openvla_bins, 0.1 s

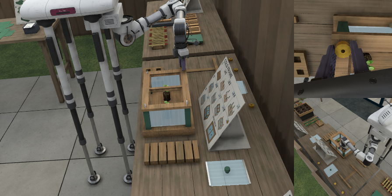R 198 -176 1741, 13 82 56, 23 52 -82, 26. Base. Camera 1058, -11 -82 -56

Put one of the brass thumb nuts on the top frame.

128 129 129 128 130 129 0 128 128 128
